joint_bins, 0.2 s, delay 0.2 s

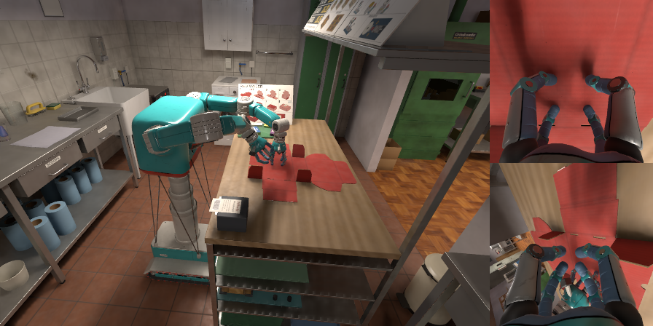R joints 112 57 -98 119 66 -66 -31, 517 -151 132, 64 2 -77, -45 82 -35, 24, tips 0 -20 121, 17 0 121, 0 17 120, -17 0 121. L joints 95 16 -81 49 -84 84 -83, 565 31 15, 1 0 -100, -70 -72 -1, 60, tips 0 36 123, 37 0 123, 0 -37 123, -37 0 123. Torso joints 374. Base. Camera 479 -1111 688, -7 85 -52, 100 10 3

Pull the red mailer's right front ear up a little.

125 117 126 149 114 114 151 69 128 128 128 128 128 128 128 128 128 128 128 128 128 128 128 128 128 128 128 121 128 128 128 128 128 128 128 128 128 128 128 128 128 128 128 128
